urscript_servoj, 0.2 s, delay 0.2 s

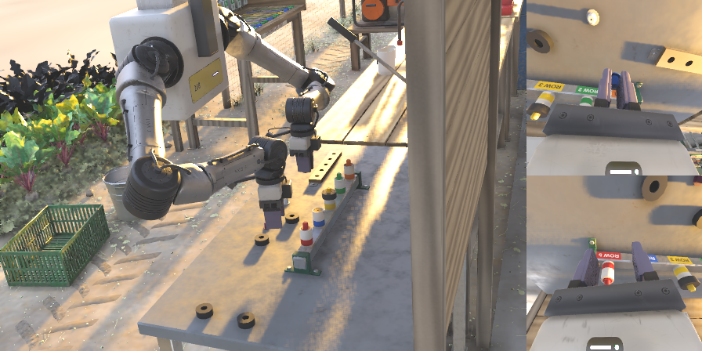R joints 44 59 -75 130 56 -85 57, 338 -246 112, 0 0 -100, -22 98 0, 52. L joints 43 32 -78 125 50 -100 83, 319 84 102, -1 0 -100, 5 100 0, 12. Torso joints 424. Camera 855 -1532 837, -35 85 -40, 94 33 -12
servoj([0.7613, 1.0260, -1.3033, 2.2662, 0.9812, -1.4877, 0.9884]) # right
rq_move(114) # right
servoj([0.7478, 0.5557, -1.3630, 2.1897, 0.8668, -1.7408, 1.4444]) # left
rq_move(221) # left
set_torso([0.424])

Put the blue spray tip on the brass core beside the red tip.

servoj([0.6632, 1.3185, -1.3276, 2.2571, 0.9772, -1.2248, 0.6992]) # right
servoj([0.8631, 0.2873, -1.3767, 1.9612, 0.9299, -1.7802, 1.4844]) # left
rq_move(229) # left
set_torso([0.423])
